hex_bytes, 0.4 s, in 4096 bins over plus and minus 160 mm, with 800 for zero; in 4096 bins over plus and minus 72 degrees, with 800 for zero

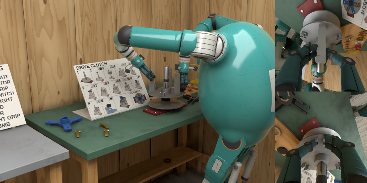R 236 487 1857, -11 99 0, 20 2 -98, 19, tips 0 -20 145, 12 16 146, -12 16 146. L 71 415 1825, 65 74 14, -21 0 98, 16, tips 0 17 145, 12 -16 146, -12 -16 146. Base. Camera 604, 0 26 96, 100 1 0

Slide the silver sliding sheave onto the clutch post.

80A7F68377F27FD806F7380072F8618008A08528008A185381B801830800800800FD98008DC87B80076784B80075E856800800800
